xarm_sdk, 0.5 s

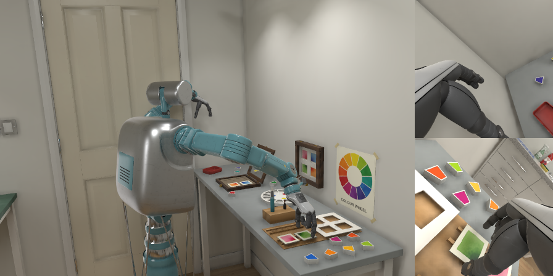R 303 -644 41, 0 1 -100, -24 -97 -1, 47, tips 15 4 125, 15 89 126, 6 44 74. L 550 380 373, 0 0 -100, -100 0 0, 96, tips 15 12 123, 21 -106 124, 4 -106 125. Base. Camera -629 -1401 622, 55 81 -18, 82 -57 -5
right.set_servo_cartesian([302.9, -643.9, 40.6, -179.6, -0.1, -13.9])
right.set_gripper_position(419)
right.move_thumb(15.1, 4.1, 124.6)
right.move_index(14.6, 89.4, 125.5)
right.move_middle(6.0, 43.6, 73.9)
left.set_servo_cartesian([550.2, 380.1, 373.2, -180.0, -0.1, -90.0])
left.set_gripper_position(850)
left.move_thumb(15.2, 12.0, 123.1)
left.move_index(21.2, -105.7, 124.2)
left.move_middle(4.1, -106.2, 125.3)
base.move(0.0, 0.0, 0.0)

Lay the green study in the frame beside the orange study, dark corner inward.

right.set_servo_cartesian([303.3, -643.8, 19.9, -180.2, -0.2, -13.9])
right.set_gripper_position(410)
right.move_thumb(15.1, 5.1, 124.6)
right.move_index(14.6, 87.4, 125.5)
right.move_middle(6.0, 43.6, 74.0)
left.set_servo_cartesian([550.4, 380.1, 373.3, -180.0, -0.1, -90.0])
base.move(0.0, -0.2, 0.0)
